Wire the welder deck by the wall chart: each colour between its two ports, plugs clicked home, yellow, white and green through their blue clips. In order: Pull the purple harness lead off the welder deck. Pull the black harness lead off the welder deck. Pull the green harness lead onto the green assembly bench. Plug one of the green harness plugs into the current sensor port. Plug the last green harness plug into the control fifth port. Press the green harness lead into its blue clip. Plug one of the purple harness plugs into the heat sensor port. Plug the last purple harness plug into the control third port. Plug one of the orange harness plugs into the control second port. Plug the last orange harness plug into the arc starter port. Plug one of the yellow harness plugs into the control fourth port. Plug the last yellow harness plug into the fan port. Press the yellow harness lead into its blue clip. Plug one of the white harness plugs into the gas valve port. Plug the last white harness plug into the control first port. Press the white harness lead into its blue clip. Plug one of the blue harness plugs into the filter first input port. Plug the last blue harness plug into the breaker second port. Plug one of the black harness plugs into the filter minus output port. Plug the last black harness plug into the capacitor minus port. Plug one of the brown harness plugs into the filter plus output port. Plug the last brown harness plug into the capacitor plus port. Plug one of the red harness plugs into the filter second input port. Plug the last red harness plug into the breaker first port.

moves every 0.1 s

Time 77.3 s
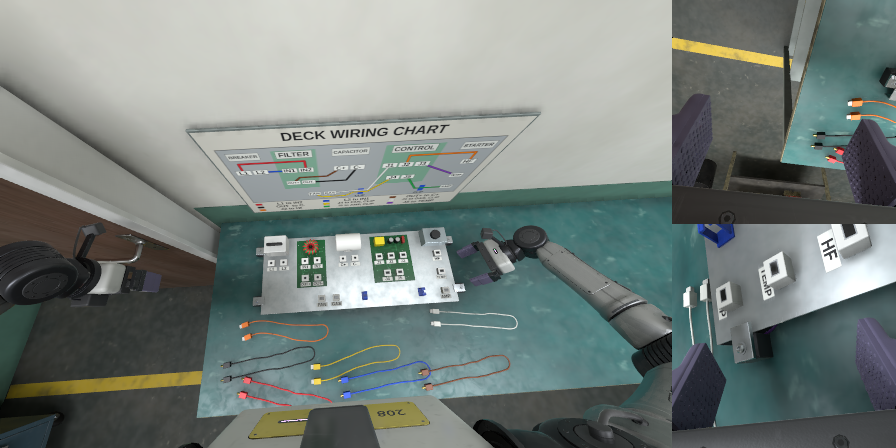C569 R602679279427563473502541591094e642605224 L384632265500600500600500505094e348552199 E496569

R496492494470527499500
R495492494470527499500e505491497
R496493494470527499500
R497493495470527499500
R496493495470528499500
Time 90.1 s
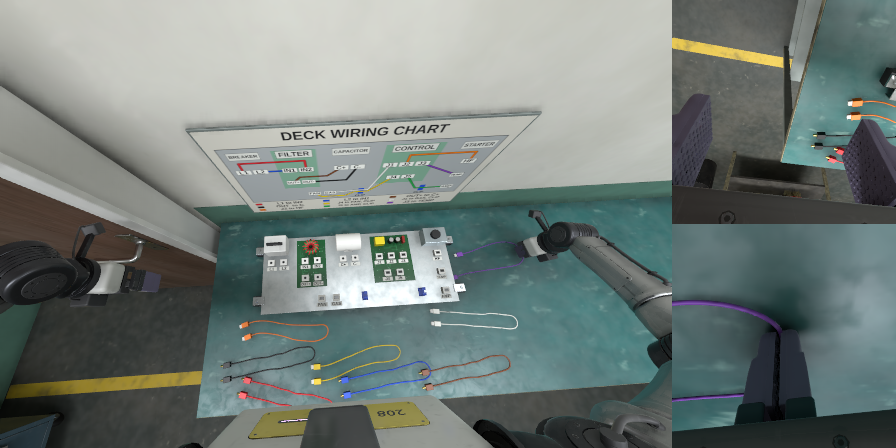C569 R660691294499600500598500518001e644599228 L384632265500600500600500505094e348552199 E496569

R536500501500503499500
R535501500
R533501500500502500500
R528501500500502500500
R522500500
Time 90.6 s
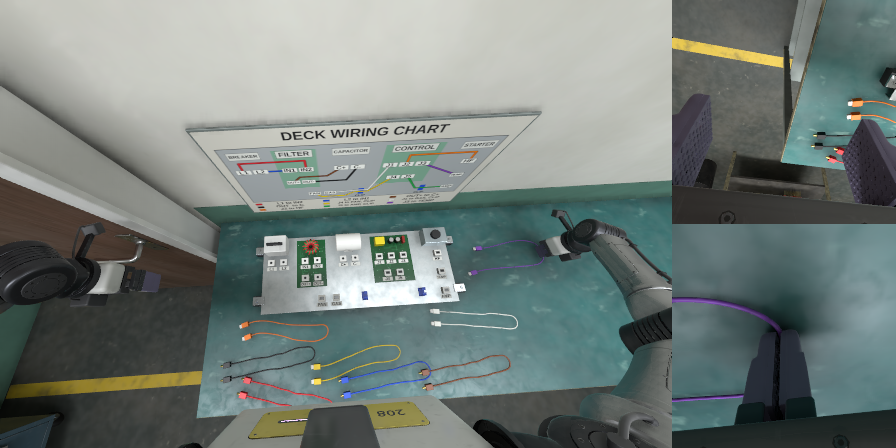C569 R678691294499600500599501514001e640605234 L384632265500600500600500505094e348552199 E496569

R514500500
hold
hold
hold
hold
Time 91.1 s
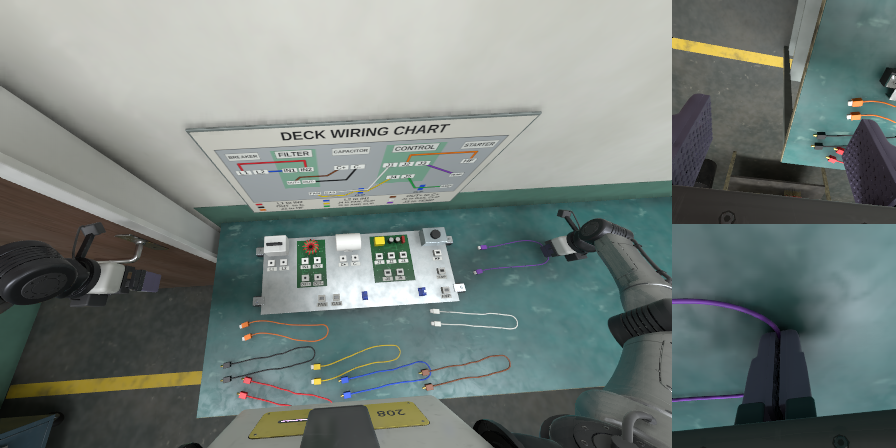C569 R681691294500600500599500514001e638606237 L384632265500600500600500505094e348552199 E496569

R501500500500501500527 L505502501501506500466
L510505502503514500500
R500500500500500500500 L516510503504521500500
R499499500 L519512503505526499500
R499494499500501500500 L522514503506531498500
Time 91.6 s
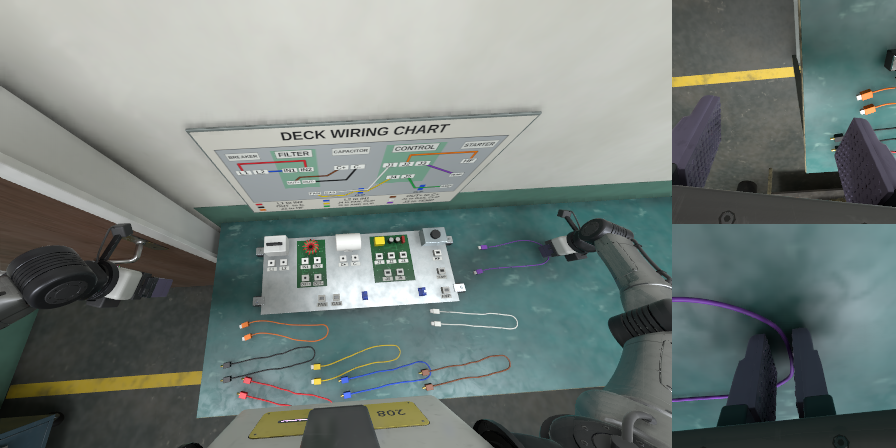C569 R681691294500600500599500514020e638606237 L391636266502600506596500472078e348557201 E496569

R498487498500503500500e510485492 L523515503508534497500
R495479496499505500500 L524517502508534496500
R492474494498508500500 L524518502508534495500
R486472490497511500500 L524519502507534493500
R481471487496514500500 L523520502507534492500
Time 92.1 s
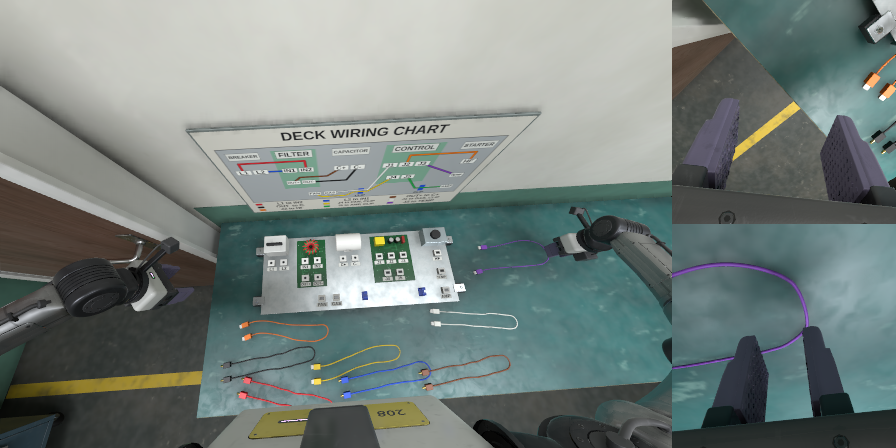C569 R676679291500600497600500500028e645595229 L403645267518597514562499421060e347565203 E496569

R475470484495517500500 L523521502507533490500
R471471481494519501500 L521523502507532488500
R466474477493521502500 L520526502505532486500
R463476474492522503500 L520529503504532485500
R459479471491523504500 L520535505503530484500
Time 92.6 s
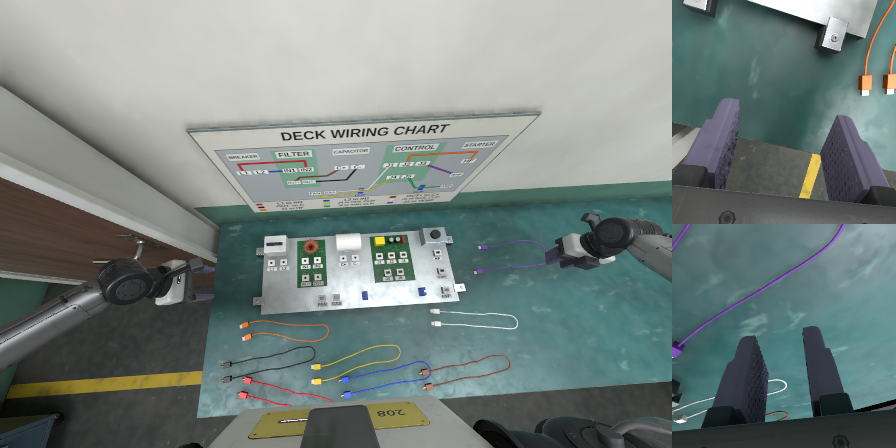C569 R662667281497599488595499468028e651576220 L413657268544590506514499401060e348580206 E496569

R457482468490524505500 L518542507501529484500
R455485466490524506500 L516545508500524486500
R454487465490523508500 L514544509499519489500
R452489463490523509500 L510541508499513493500
R452490463490523509500 L507535507499508496500
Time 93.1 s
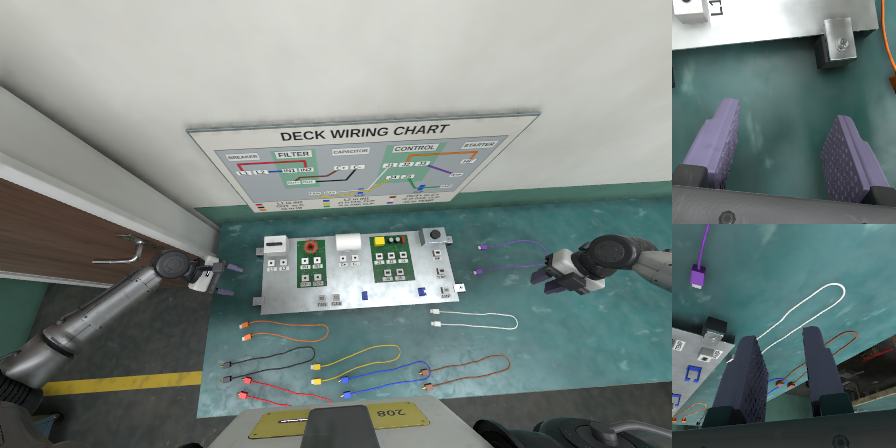C569 R636658262476594476571500430028e651559216 L422681272562577483474500403060e358608214 E496569

R453491464491522509500 L504527505500505498500
R457493467493521510500 L503519504500503499500
R465495473495517509500 L501510502
R475496481496512506500
R486498490498506504500
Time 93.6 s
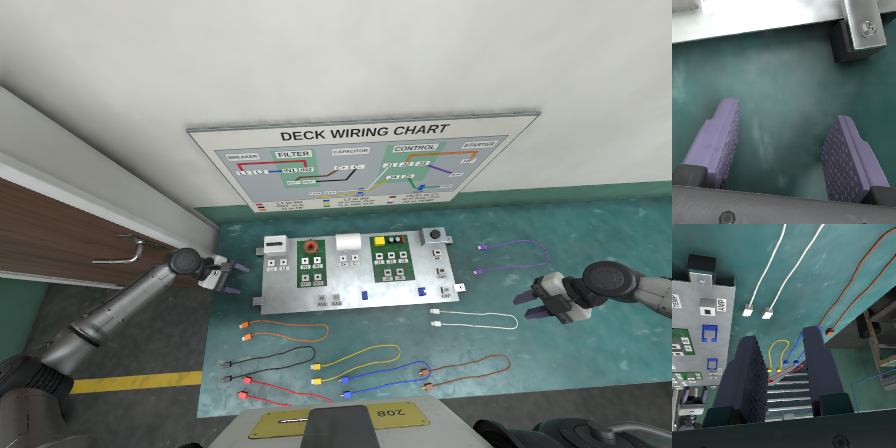C569 R618655249457587476547499412028e650549213 L423688273563576481470500404060e362615217 E496569

hold
R500500500
R500500500500500500500
hold
R500500500
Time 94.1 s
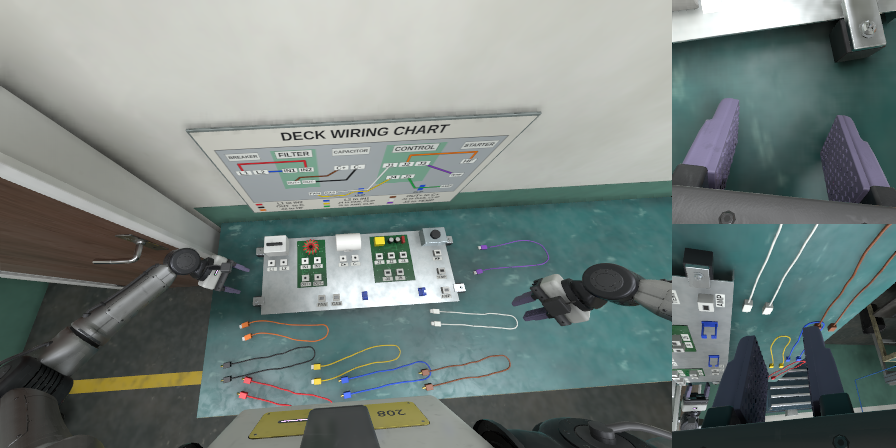C569 R617655248456587477547500412028e650549213 L423688273562576481470500404060e362615217 E496569

L501498500500500500496
L503491497500499500500
L506481494501498502500
L511472487501496504500
L518466480501495505500
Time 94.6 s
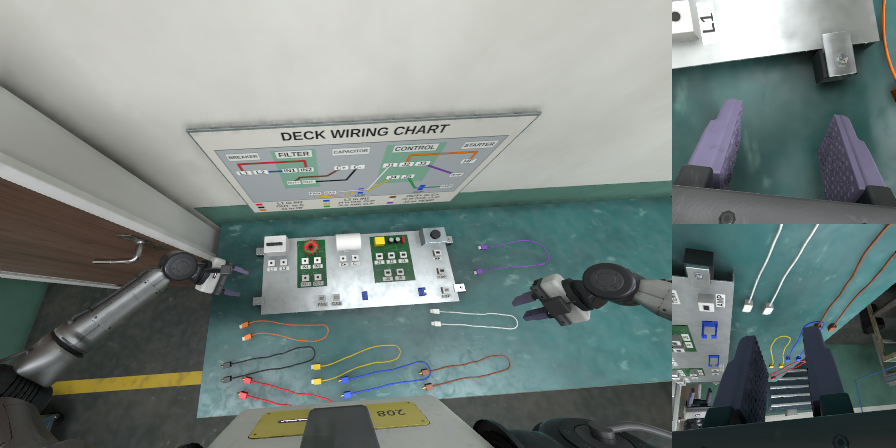C569 R617655248456587477547500412028e650549213 L426679269560578484474500403056e359610215 E496569

L525467472502492507500
L531472465502490509500
L535480460501489511500
L537489459500488512500
L538501463500487512500
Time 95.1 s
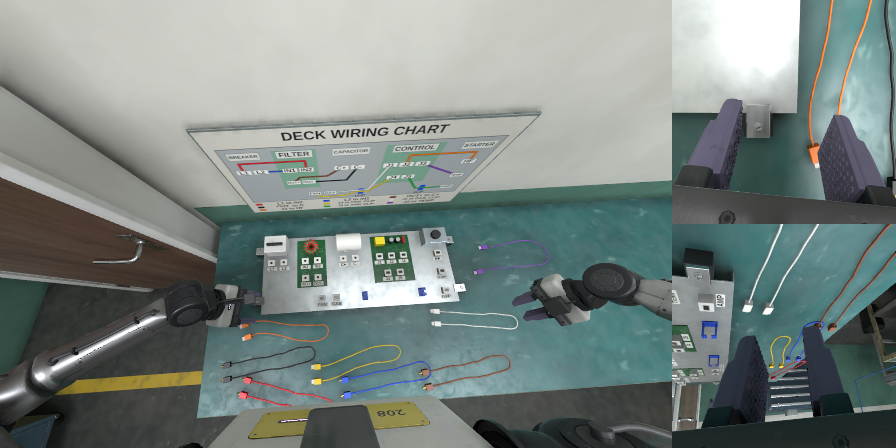C569 R617655248456587477547500412028e650549213 L443668250546589496493500400056e355604209 E496569

L538513465500487512500
L540523467500487513500
L542527465500487513500
L543524460499487512500
L540519456499489510500
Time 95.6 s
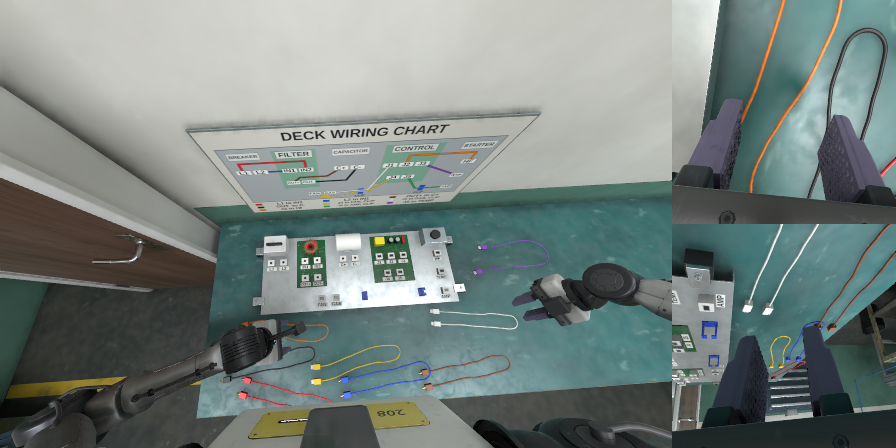C569 R617655248456587477547500412028e650549213 L461678233527596504514500401056e373631200 E496569

L528515460499493507500
L515514469499497504500
L505517481
L503521489
L502519495
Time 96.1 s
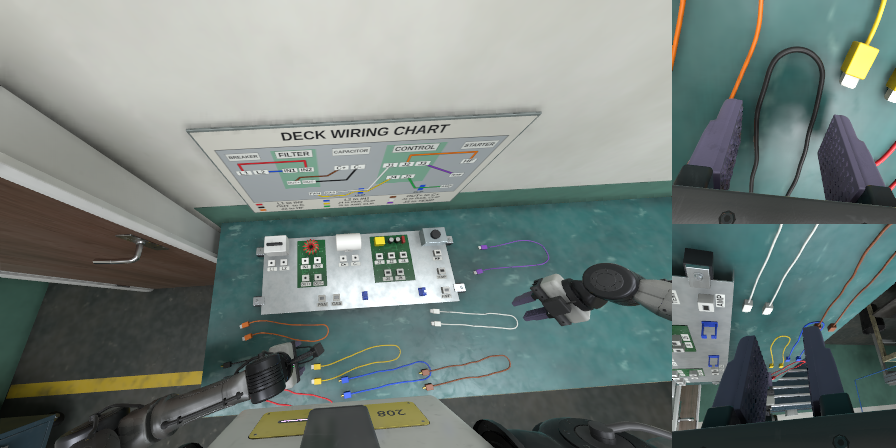C569 R617655248456587477547500412028e650549213 L470688218520598504520500402056e383639190 E496569

L501514498
L500507500
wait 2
L500502500500500500460
L500502500500500500460
L500502500500500500460
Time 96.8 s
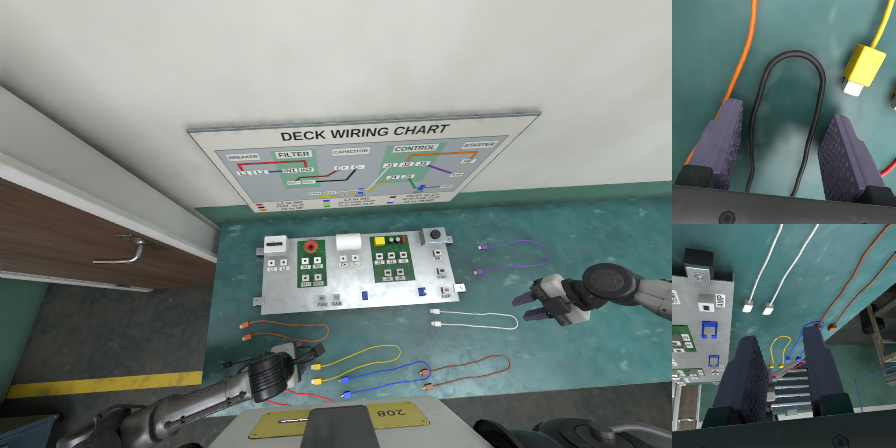C569 R617655248456587477547500412028e650549213 L470691218520598504520500402056e383639189 E496569

hold
L500502501500500499460
L500502501500500499460
L500502500500500500490
L500502500500500500490
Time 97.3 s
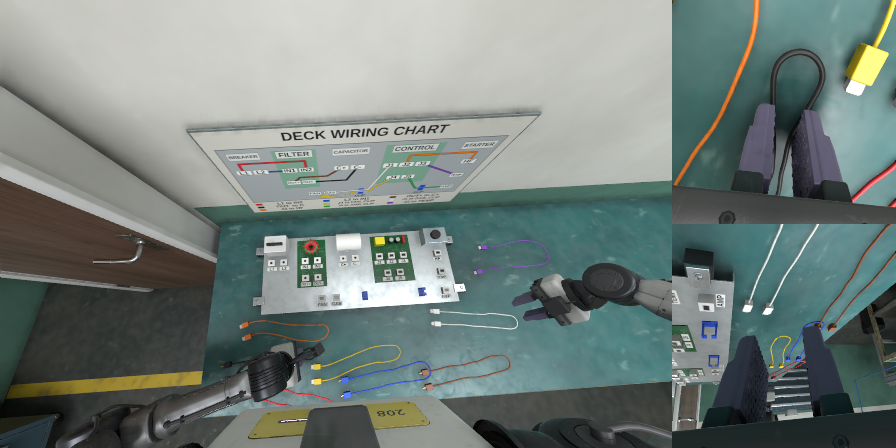C569 R617655248456587477547500412028e650549213 L470691218520598504520500402017e383639190 E496569

L501502499500500500492
L501502499500500500495
hold
hold
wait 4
L500501500501500494500
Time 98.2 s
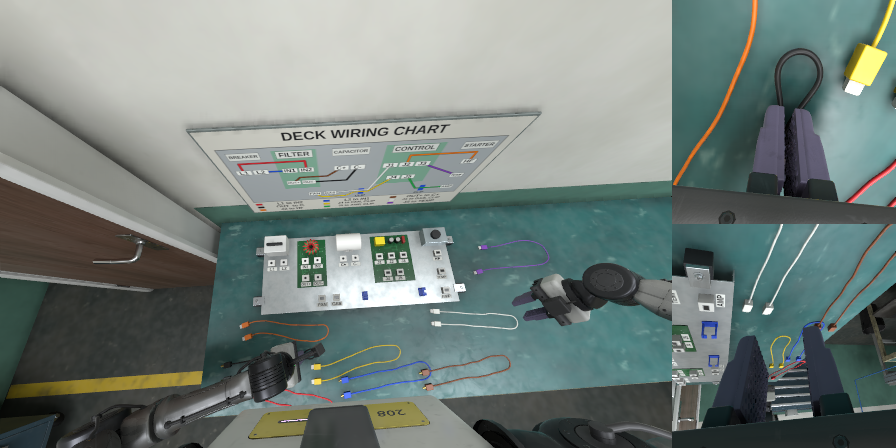C569 R617655248456587477547500412028e650549213 L470691218520598504520500402005e383639189 E496569

L500500500503500488500
L500499500504500483500
L500499500505500479500
L499499500505500477500
L498499500505500476500
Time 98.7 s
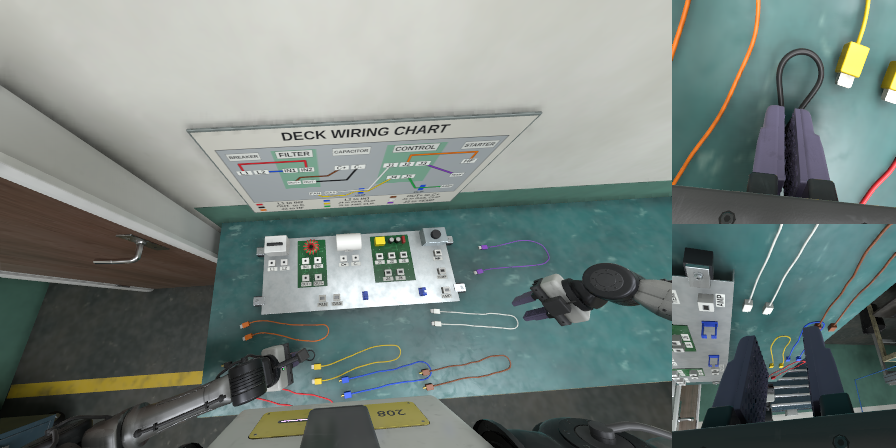C569 R617655248456587477547500412028e650549213 L469689218549586510520500402005e372628188 E496569

L498499500504500481500
L498500500504499486500
L499501500502499492500
hold
hold
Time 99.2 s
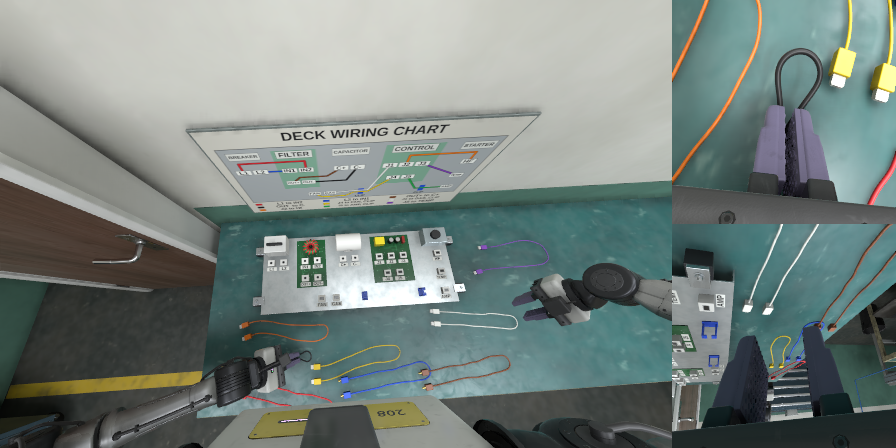C569 R617655248456587477547500412028e650549213 L469688218566574514521500402005e367622188 E496569

hold
L500502500501500498529
hold
hold
hold
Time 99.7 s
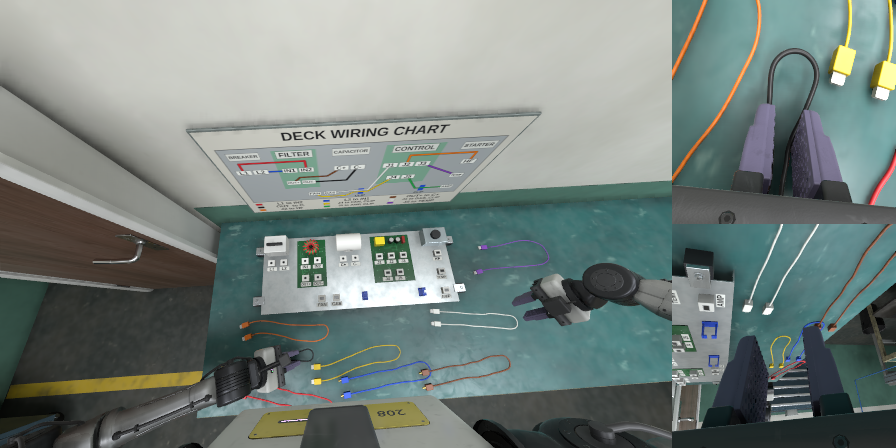C569 R617655248456587477547500412028e650549213 L468689218566574513520500402021e367622189 E496569

hold
hold
hold
hold
L499496501501500499540
